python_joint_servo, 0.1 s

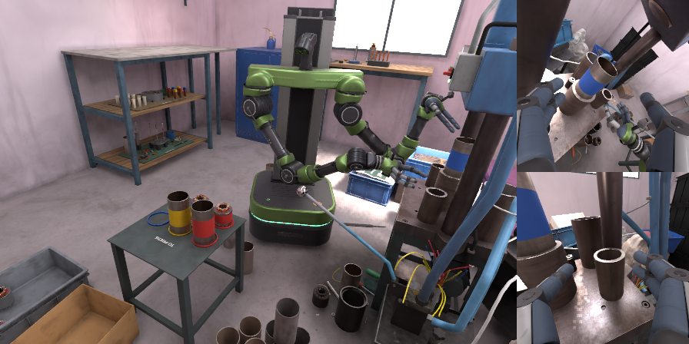R joints -55 35 91 44 -50 59, 493 439 617, 68 73 -9, 73 -68 0, 86, tips 0 -52 145, 12 51 146, -12 51 147. L joints 93 42 126 119 -89 117, 290 580 794, 95 12 -30, 28 -79 55, 110, tips 0 64 146, 12 -63 147, -12 -63 147. Torso joints 10. Base. Camera 1541 -83 1119, -89 -7 -45, -10 99 4
right.servo_j([-0.960, 0.611, 1.587, 0.772, -0.870, 1.024])
right.gripper.move(0.086)
right.move_thumb(0.000, -0.052, 0.145)
right.move_index(0.012, 0.051, 0.146)
right.move_middle(-0.012, 0.051, 0.147)
left.servo_j([1.627, 0.727, 2.204, 2.070, -1.546, 2.048])
left.gripper.move(0.110)
left.move_thumb(0.000, 0.064, 0.146)
left.move_index(0.012, -0.063, 0.147)
left.move_middle(-0.012, -0.063, 0.147)
torso.move(0.010)
base.move(0.000, 0.000, 0.000)

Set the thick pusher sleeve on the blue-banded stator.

right.servo_j([-0.951, 0.593, 1.581, 0.760, -0.852, 1.032])
left.move_thumb(0.000, 0.063, 0.146)
